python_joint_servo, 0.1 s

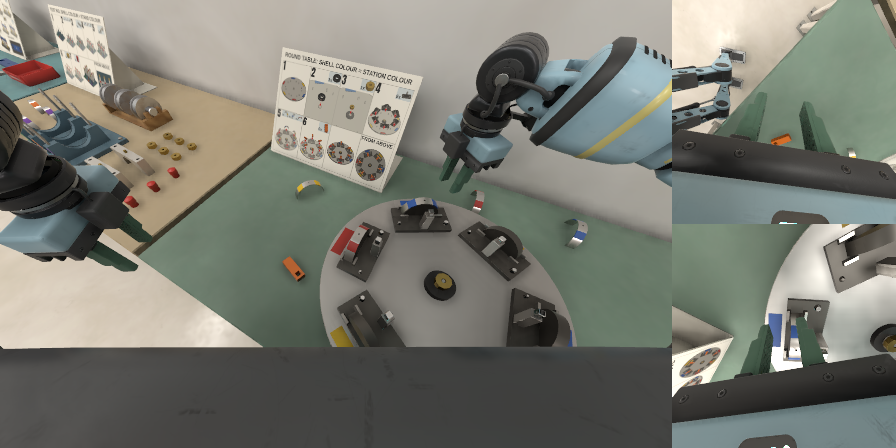R joints 114 44 -82 95 -91 98 -56, 536 -246 980, -1 -1 -100, -96 -30 1, 29. L joints 133 74 -94 134 101 -95 -27, 353 313 1008, 1 1 -100, 100 4 1, 40. Torso joints 416. Base. Head 0 54. Camera 182 0 1313, 59 0 -81, 0 -100 0
right.servo_j([1.997, 0.764, -1.423, 1.653, -1.580, 1.717, -0.983])
right.gripper.move(0.029)
left.servo_j([2.315, 1.292, -1.644, 2.343, 1.769, -1.667, -0.473])
left.gripper.move(0.040)
torso.move(0.416)
base.move(0.000, 0.000, 0.000)
head.move(-0.002, 0.944)

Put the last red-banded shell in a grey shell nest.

right.servo_j([1.966, 0.813, -1.431, 1.557, -1.617, 1.681, -1.393])
